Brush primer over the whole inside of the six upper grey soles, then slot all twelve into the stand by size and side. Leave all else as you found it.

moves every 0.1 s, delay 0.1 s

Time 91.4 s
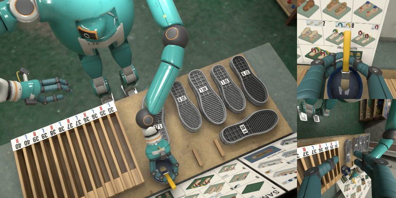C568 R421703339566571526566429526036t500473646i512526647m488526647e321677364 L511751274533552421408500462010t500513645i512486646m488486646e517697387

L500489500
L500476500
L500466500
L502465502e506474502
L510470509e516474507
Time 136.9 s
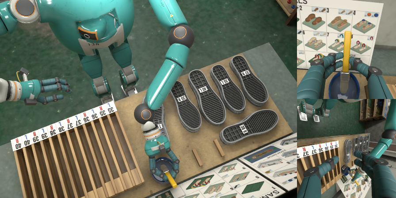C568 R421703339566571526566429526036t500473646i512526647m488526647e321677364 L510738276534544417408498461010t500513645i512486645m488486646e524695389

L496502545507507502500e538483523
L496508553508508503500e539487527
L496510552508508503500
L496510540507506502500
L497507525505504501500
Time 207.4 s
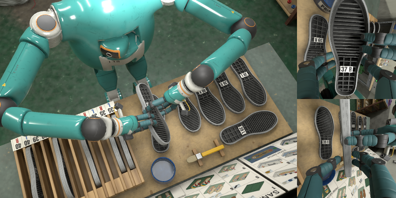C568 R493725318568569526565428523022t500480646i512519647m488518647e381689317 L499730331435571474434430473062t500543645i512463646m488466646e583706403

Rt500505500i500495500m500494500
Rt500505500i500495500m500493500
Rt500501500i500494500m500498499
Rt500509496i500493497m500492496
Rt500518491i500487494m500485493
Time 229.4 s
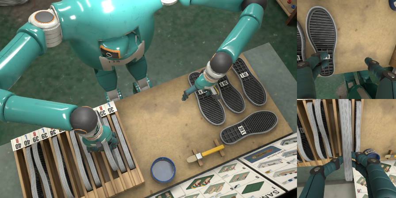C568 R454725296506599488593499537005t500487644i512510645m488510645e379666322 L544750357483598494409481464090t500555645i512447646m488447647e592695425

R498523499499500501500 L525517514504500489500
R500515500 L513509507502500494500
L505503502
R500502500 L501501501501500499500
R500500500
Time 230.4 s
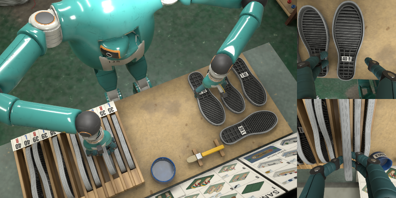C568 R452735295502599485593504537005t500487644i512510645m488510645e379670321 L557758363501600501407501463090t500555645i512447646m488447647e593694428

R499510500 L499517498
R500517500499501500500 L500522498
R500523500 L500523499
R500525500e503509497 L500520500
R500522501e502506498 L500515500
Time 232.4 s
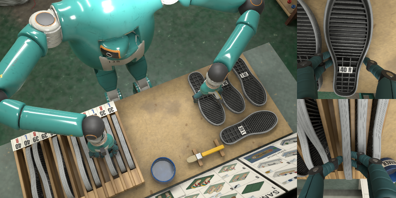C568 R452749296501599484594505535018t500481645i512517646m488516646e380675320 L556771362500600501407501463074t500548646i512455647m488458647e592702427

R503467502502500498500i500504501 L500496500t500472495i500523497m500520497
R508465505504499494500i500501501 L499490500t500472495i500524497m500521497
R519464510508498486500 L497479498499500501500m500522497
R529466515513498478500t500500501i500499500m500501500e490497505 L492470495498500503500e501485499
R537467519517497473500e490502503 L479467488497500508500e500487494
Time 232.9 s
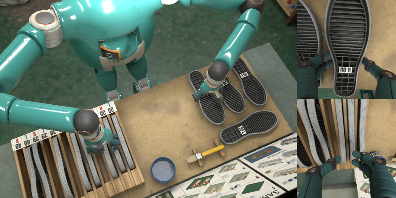C568 R456733299512599490593493536026t500478645i512522647m488520646e377670322 L556767362500600500407500463068t500544645i512457647m488460647e592700427

R540467520518496471500 L467468482496500513500
R540470521518496471500 L457470476494500516500
R539475520516497473500 L453471473493500518500
R535490517512498480500 L450472473493500519500
R530504513507499488500e510514494 L450472473493499519500
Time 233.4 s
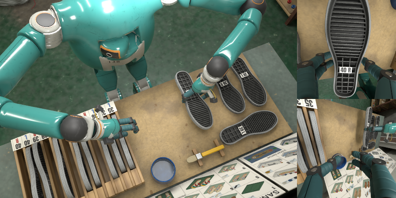C568 R480715311560576523571436529026t500478646i512522647m488521646e375678321 L534749350473596490411471465067t500544645i512458647m488461647e590699418

R520510509 L450473473492500519500
R510508505501500498500 L451473473492500519500
R504506502 L452475474493500518500
R501502500500500500500 L456476476493500517500
L467482482495500513500
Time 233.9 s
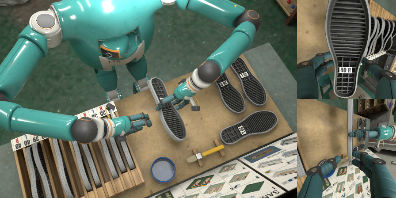C568 R488718315566571526566429526026t500478646i512522647m488521646e378680319 L509736337445581479425441470067t500544645i512458647m488461647e585704407

L480489489497500508500
L491494495
L497498499499499501500
hold
hold
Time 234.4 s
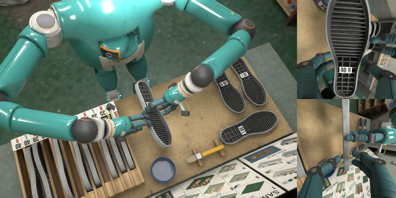C568 R488719315566571526566429526026t500478646i512522647m488521646e378680319 L499730331435572474434430473067t500544645i512458647m488461647e582707402

R500501501t500498500i500501500m500502500 L501500500
R501502501501501500500
R503505502
R505508503501501499500i500501500
R508511505
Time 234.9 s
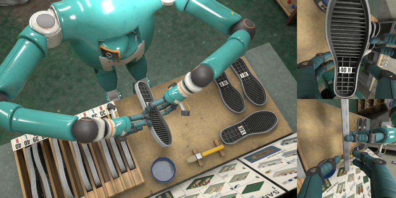C568 R489720315566570526566429525029t500477646i512522647m488523646e378681319 L499730331435572474434430473067t500544645i512458647m488461647e582707402

R511512505501501500500
R510510504
R506507502500500500500
R503503501
hold
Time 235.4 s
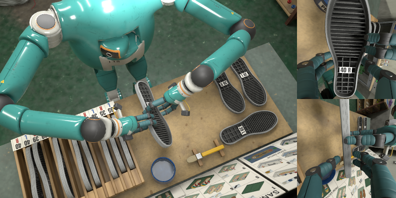C568 R493725317566570526566428524029t500476646i512523647m488523646e381684318 L499730331435572474434430473067t500544645i512458647m488461647e582707402

hold
R500500500t500505500i500495500m500496500
Rt500506500m500495500
R500501501t500506500i500494500
Rt500506500i500494500m500495500
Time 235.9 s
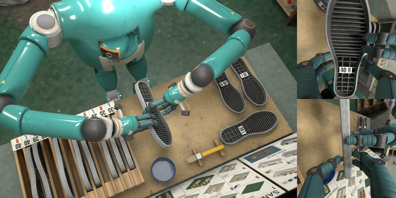C568 R493725317567570526566428524023t500480646i512520647m488520646e382684318 L499730331435572474434430473067t500544645i512458647m488461647e582707402

R500500500t500506500i500494500m500495500
Rt500506500i500497500m500495500
Rt500505498i500496498m500497499
Rt500514493i500489495m500490496
Rt500522488i500482492m500484493
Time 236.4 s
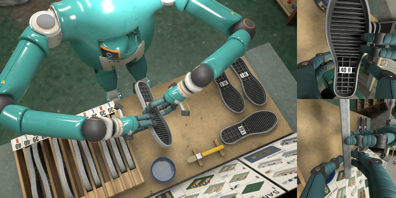C568 R493725317567570526566428524014t500485646i512516647m488517647e382684318 L499730331435572474434430473067t500544645i512458647m488461647e582707402

Rt500524487i500480491m500482492
Ri500480492m500481492
hold
Rt500521489 Lt500480497i500515498m500514497
Lt500493500i500505500m500505500
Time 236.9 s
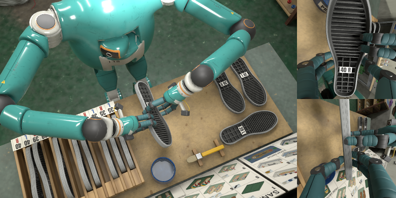C568 R493725317566570526566429524010t500488644i512514646m488515646e382684318 L499730331435572474433430474066t500544645i512459647m488462647e582707402

Lt500501500i500499500m500499500
L501499501t500502500i500498500m500498500
L503497501t500502500i500497500m500497500
R496499498500500500500 L513490504501499500500t500502500i500496500m500496500
R489499495499500502500i500485493m500486494 L527485505503495499500t500506500i500491500m500488500
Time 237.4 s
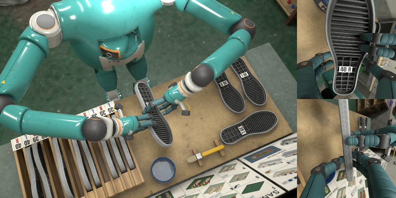C568 R493725317566570526566429524006t500489644i512512646m488512645e381684318 L500729332435572475433430473075t500549645i512456647m488458647e583706403

R470497487497500505500e482489507 L544495503507486497500i500493500
R453495478495500508500e472484512 L555510500512478495500t500503500m500493500
R442494473493501510500 L561518498515473493500i500499500
R438493471493501512500 L563521496515471493500t500499500
R437493470493500512500 L564523495515471493500
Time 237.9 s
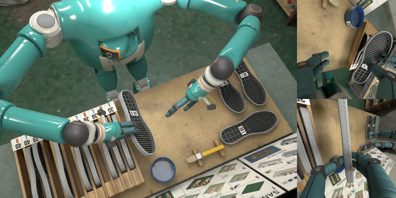C568 R475724308558579520573438528005t500489644i512511645m488512645e371678322 L524730332449580469441441444087t500553645i512449647m488448647e589700414

R438494470493500512500e475488517 L565524495516471493500
R438495470493501512500e477489517 L564523495516471492500
R438494470493501512500e480491516 L564523495516470492500
R438494470493501512500e484492514 L564523495516470492500
R438493470493501512500e486494513 L564523494516471492500
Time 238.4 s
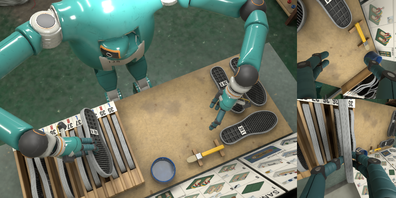C568 R437721290538592507586462534005t500489644i512511645m488512645e355672333 L563744330479595476483472405087t500553645i512449647m488448647e590696416

R438494471493500512500e488494512 L564523494516471493500
R438495471493500511500 L561523494515472493500
R438494470493501511500 L552520494513476493500
R438495471493501512500 L540515495510481494500
R440495471493501512500 L523508497505489496500
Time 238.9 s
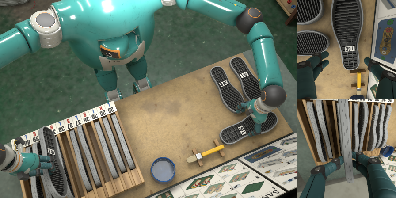C568 R402718274518598494592485537005t500489644i512511645m488512645e349670339 L595756327497600497531498405087t500553645i512449647m488448647e583697401

R444498473493501511500 L509504499502496498500
R456507479495501509500
R471518486496500506500
R486528493498500503500 L499500499
R496532498
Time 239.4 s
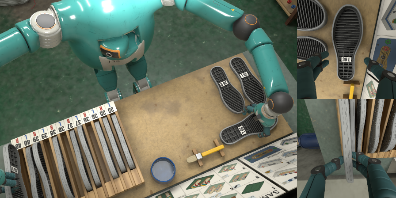C568 R378722263503599484593503537005t500489644i512511645m488512645e347672340 L600757327500600500537501407087t500553645i512449647m488448647e582698399

R500527500e498502500
R501517501
R501506501
R500501500
hold
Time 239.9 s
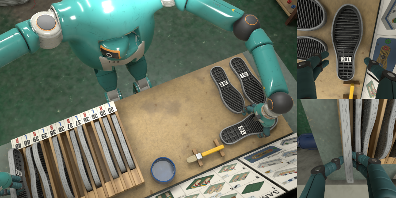C568 R378732263503599484593503536005t500489644i512511645m488512645e347673340 L600757327500600500537500407087t500553645i512449647m488448647e582698399

hold
R500499500501502502500 L500505501
R500500500501503504500 L500510502
R500507500501503504500 L499517502
R499515501501503503500 L499522502499499500500
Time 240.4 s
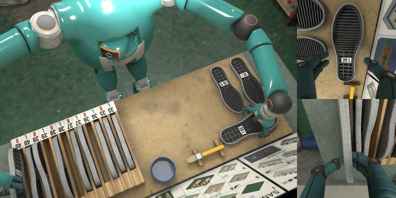C568 R378733262499599485594506534005t500489644i512511645m488512645e348674339 L600760328500600500537500407087t500553645i512449647m488448647e582700400

R499523501 L499524502
R500526500 L500522501
R500525501 L500516500
R500520501 L501509500
R499512502 L501503500
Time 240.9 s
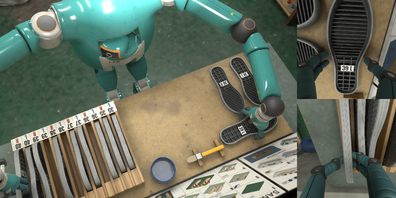C568 R378745263497599486594508532005t500489644i512511645m488512645e348677338 L599771328500600500538500407087t500553645i512449647m488448647e582704400

R499506503
hold
hold
hold
Rt500510496i500492497m500493497 L500501500t500492500i500508500m500507500
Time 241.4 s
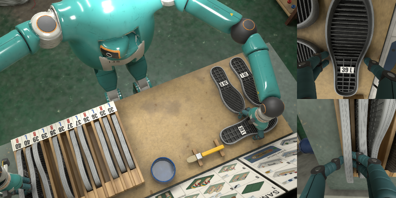C568 R377748263497599485594508532005t500489644i512511645m488512645e348677338 L599771328500600500538500407087t500553645i512449647m488448647e582704400

Rt500500499i500499500m500499500 Lt500488500i500512500m500511500
Rt500499500i500501500m500501500 Lm500511500
R500498500t500498500i500503500m500503500 Lt500504500i500498500m500511500
R500498500t500497500i500504500m500504500 Lt500504500i500500499m500500499
R500495500t500494500i500507500m500507500 Lt500493500i500507500m500505499
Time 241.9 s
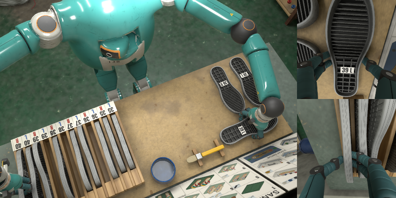C568 R377747263497599486594508532011t500486644i512514646m488514645e348677338 L599772328500600500538500407075t500548646i512453647m488458647e582704400

R500483500t500493501i500507500m500507501 Lt500481499i500516499m500513498
R503472501500500499500i500507500m500506501 L500499500t500473496i500521498m500519497
R514470507502500497500t500497501i500503500m500503501 L500493500t500476497
R528475514504499494500m500500501 L499486500500501500500t500473495i500523497m500522496
R543480520505498491500t500499500 L493476500499503501500t500473495m500522496
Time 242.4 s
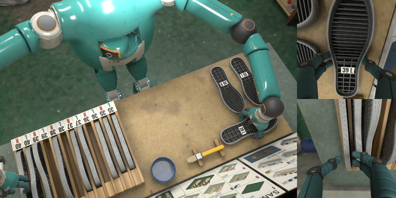C568 R380737265499599486595506532025t500479645i512522646m488521646e348675339 L599771328500600500538500407069t500545645i512457647m488460646e582704400

R554484525506499489500t500499500i500499500e505493497 L484470501496507502500
R559486528507499487500 L467470502492514503500
R559487528507498487500 L452475504489521505500
R559488528508498487500 L441479504487525507500
R559487527507498487500 L437480503485527507500
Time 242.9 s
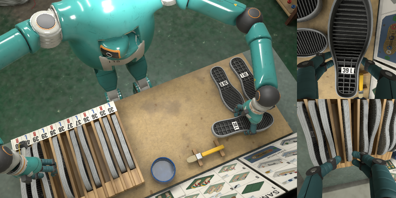C568 R408729278519598497593483534026t500478645i512521646m488521647e350673337 L586757329494599490518491402066t500543645i512459647m488462646e587698409

R559487527507498487500e511499491 L436480503485528507500
R559487528507499487500 L436480503485528507500e504499512
R559487528507499487500 L436480503485528508500e502500506
R558487528507498486500 L436480502485528508500
R559488527508498486500 L437482502485528508500
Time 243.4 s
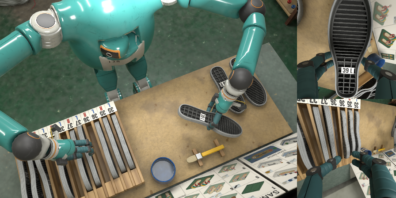C568 R444721295543589512583455532026t500478645i512521646m488521647e359673330 L547745330470591471467461414065t500543645i512459647m488462646e590699417

R559487527507498487500 L437480501484528507500
R559488528507498487500e522505486 L436481502485528507500
R557490527507499487500e525504486 L437481502485528507500
R551498523505499490500 L443482501486525507500
R544506520503499493500 L450484501488522506500
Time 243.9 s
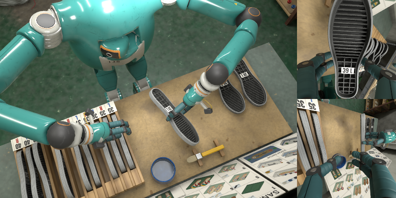C568 R476715310562575524569433527026t500478645i512521646m488521647e372677322 L512735331443577470438436454065t500543645i512459647m488462646e586706408

R530511513502500496500 L467490501492515504500
R517512507 L483495500496507503500
R507508503 L494497500
L498499500500501501500
L500500500
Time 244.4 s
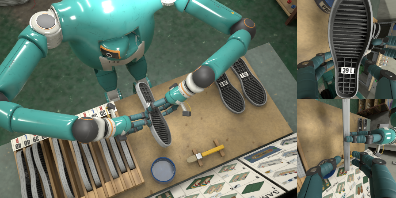C568 R488719315565571526566430526026t500478645i512521646m488521647e378680319 L500731331434570474435429473065t500543645i512459647m488462646e583708403

L501500500500500500500
hold
L500500500
R500500500t500498500i500502501m500502500
R502501500501500501500
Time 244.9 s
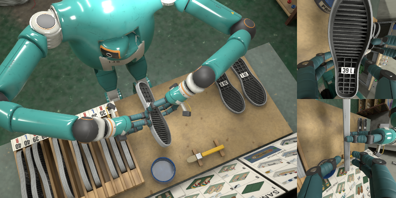C568 R488719315565571526566430526026t500478645i512521646m488521647e378680319 L500731331434570474435429474065t500543645i512459647m488462646e583708403

R504504501m500502500
R507507501502501502500i500501500
R509510503502501503500
R511512504
R510511504
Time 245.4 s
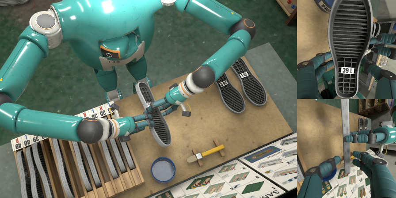C568 R491722316563572528569431524029t500476645i512523647m488523647e383681317 L500731331434570474435429473065t500543645i512459647m488462646e583708403

R508509503e506501499
R504505502e503499500
Re501499500
R500502500501500500500
R500499500
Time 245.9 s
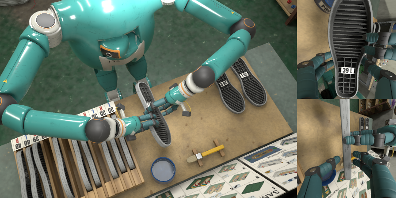C568 R494726317563572528569431524029t500476645i512523647m488523647e385682317 L499731331434570474435429473065t500543645i512459647m488462646e583708403

hold
Rt500505500i500495500m500494500
R501501500
R501501500t500505500i500495500
Rt500505500i500494500m500494500
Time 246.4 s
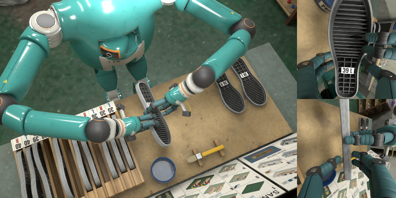C568 R494726317563572528568431523021t500480645i512519647m488518647e385682317 L500731331434570474435429473065t500543645i512459647m488462646e583708403

Rt500505500i500495500m500494500
Rt500505500i500494500m500494500
Rt500501499i500498499m500499499
Rt500509496i500491497m500493497
Rt500518491i500485493m500487494
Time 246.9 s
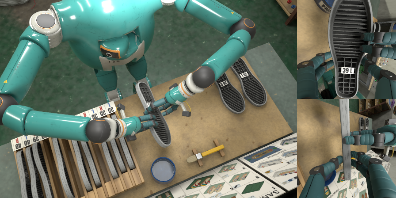C568 R494726317563572528568431523014t500484646i512516648m488513647e385682317 L500731331434570474435429473065t500543645i512459647m488462646e583708403

Rt500524488i500480491m500483492
Rt500522489
Rm500484493
hold
Ri500480491 Lt500487499i500510499m500509499
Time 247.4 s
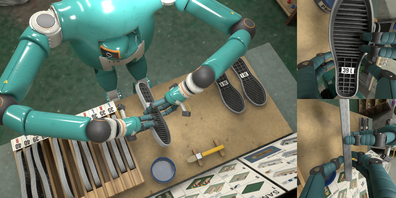C568 R494726317563572528569431523009t500487644i512515646m488511645e385682317 L499731331434570474435429474064t500543645i512460646m488463646e583708403

L501500500t500499500i500499500m500499500
Lt500501500i500498500m500498500
Lt500502500i500497500m500497500
R498499500 L506496503500500500500t500502500i500497500m500497500
R497499499500500500500i500483493 L514488506t500506500i500493500m500490500
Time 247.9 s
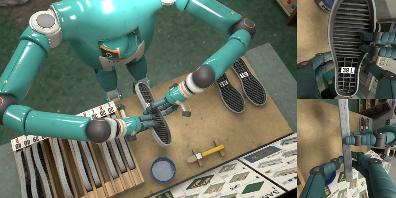C568 R494726317563572528569431523007t500487644i512513646m488510645e385682317 L500731331434571474435429474071t500547645i512457646m488460646e583708403

R486498494498500503500 L526489512501500497500t500505500i500494500m500489500
R469497486495500507500 L539499519503500492500t500503500i500496500m500492500
R455495478493500510500t500520490i500487494e475484510 L548510524505500489500t500499500m500497500
R446493474493501511500e474483512 L551518526506500487500
R443492473493501512500e473484514 L553522527506500485500m500501500
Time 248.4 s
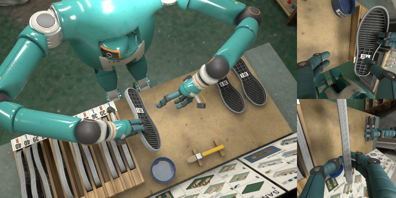C568 R482725311556579523575439527005t500487644i512510645m488510645e378678319 L516730339442578477428437471084t500552645i512451647m488450646e589702414

R442493472492500513500e476486514 L553523528506500484500
R442494472492500514500e478488514 L553524528507500484500
R442494472492500514500e480491513 L553523527507500485500
R442494472492500513500e482490513 L554523527506500485500
R442494472492501513500 L553523528506500485500
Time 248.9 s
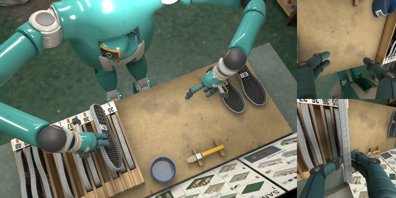C568 R450722296536593509586463534005t500488644i512510645m488510645e364671327 L546742354466593487414463465082t500550645i512451647m488451646e593695431

R443493472491501513500 L553522527506500484500
R443494472491500513500 L553523527506500484500
R444495472492500513500 L547522524506500486500
R446497473492501513500 L538517520505499489500
R454504478493501511500e491497508 L526511513503499492500
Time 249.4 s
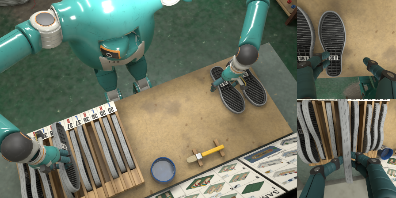C568 R419719280514599494592489537005t500488644i512510645m488510645e356669334 L574755369492600498408492462082t500550645i512451647m488451646e594690443

R468513485496500508500 L513506507501500496500
R483522491497500504500 L505502502
R493531496499500502500 L501501500500500499500
R499527499
R501519500
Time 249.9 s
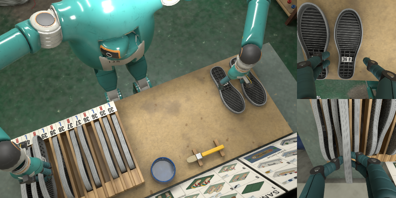C568 R403728273502599486593503537005t500488644i512510645m488510645e352670336 L582758373500600500408500462082t500550645i512451647m488451646e594689446

R500510501
R500504501
hold
hold
hold
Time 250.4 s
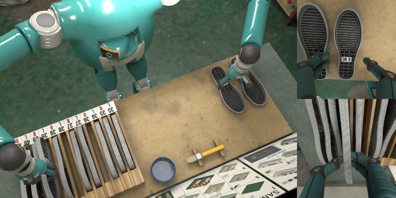C568 R403733273502599486593504537005t500488644i512510645m488510645e352672336 L582758373500600500408500462082t500550645i512451647m488451646e593689446

R501499501501502502500 L500505500
R501500501502503503500 L499510500
R500507501503503504500 L499518500
R500515501502502503500 L499523500e500507495
R500523501501501502500 L499524500
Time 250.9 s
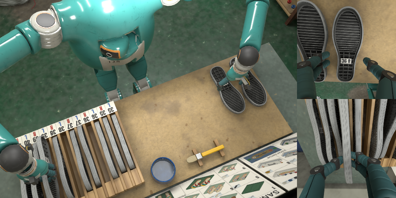C568 R403736273497599489594507533005t500488644i512510645m488510645e354673334 L582764373500600500408500462082t500550645i512451647m488451646e594692444

R500526501 L499519500500501500500
R500526501501500500500 L499514501
R500519501 L500507500
R499512501
R499506502
